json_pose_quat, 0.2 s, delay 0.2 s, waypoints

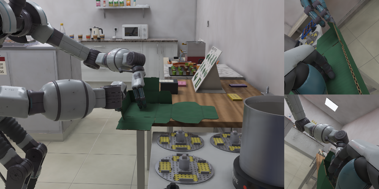R 630 -136 131, 6 66 -74, 8 74 67, 44, tips 22 25 153, 30 90 154, 6 90 155. L 721 47 75, 22 -2 -97, -6 100 -3, 44, tips 21 -26 153, 30 -89 155, 6 -90 154. Base. Camera 798 -1400 492, -5 97 -25, 100 5 -1
{"right": {"position": [0.630, -0.136, 0.131], "rotation": [0.015, 0.049, 0.933, 0.357], "gripper": 0.044, "thumb": [0.022, 0.025, 0.153], "index": [0.030, 0.090, 0.154], "middle": [0.006, 0.090, 0.155]}, "left": {"position": [0.721, 0.047, 0.075], "rotation": [0.112, -0.031, 0.993, -0.013], "gripper": 0.044, "thumb": [0.021, -0.026, 0.153], "index": [0.030, -0.089, 0.155], "middle": [0.006, -0.090, 0.154]}, "base": [0.000, 0.000, 0.000]}

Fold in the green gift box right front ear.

{"right": {"position": [0.668, -0.094, 0.131], "rotation": [0.012, 0.053, 0.934, 0.354], "thumb": [0.021, 0.026, 0.154], "index": [0.030, 0.090, 0.155]}, "left": {"position": [0.721, 0.048, 0.057], "rotation": [0.107, -0.031, 0.994, -0.020], "thumb": [0.027, -0.027, 0.154], "index": [0.031, -0.091, 0.154], "middle": [0.006, -0.090, 0.155]}}
